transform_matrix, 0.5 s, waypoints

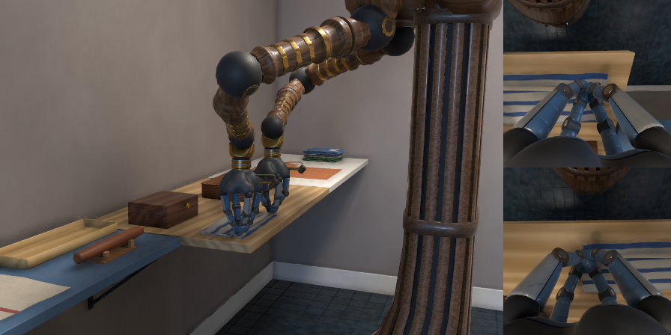R 456 -35 28, 0 0 -100, 71 70 0, 0, tips 0 -11 178, 10 -1 179, -2 2 173, -14 1 180. L 459 247 28, 0 0 -100, -70 72 0, 0, tips 0 9 180, 11 2 182, -1 -9 183, -11 -1 183. Base. Camera -209 1913 494, 35 -92 -16, -93 -36 1
right matrix: -0.701 0.713 -0.003 0.456 0.713 0.701 0.004 -0.035 0.005 0.001 -1.000 0.028; gripper: 0.000; thumb: 0.000 -0.011 0.178; index: 0.010 -0.001 0.179; middle: -0.002 0.002 0.173; ring: -0.014 0.001 0.180
left matrix: -0.715 -0.699 0.004 0.459 -0.699 0.715 -0.003 0.247 -0.001 -0.005 -1.000 0.028; gripper: 0.000; thumb: 0.000 0.009 0.180; index: 0.011 0.002 0.182; middle: -0.001 -0.009 0.183; ring: -0.011 -0.001 0.183
base: 0.000 0.000 0.000

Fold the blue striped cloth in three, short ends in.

right matrix: -0.701 0.714 -0.003 0.456 0.714 0.701 0.004 -0.035 0.005 0.000 -1.000 0.028; gripper: 0.049; thumb: 0.000 -0.035 0.179; index: 0.034 0.000 0.179; middle: 0.001 0.036 0.179; ring: -0.035 0.000 0.179
left gripper: 0.055; thumb: 0.000 0.036 0.179; index: 0.040 0.000 0.178; middle: 0.000 -0.041 0.177; ring: -0.035 0.000 0.178
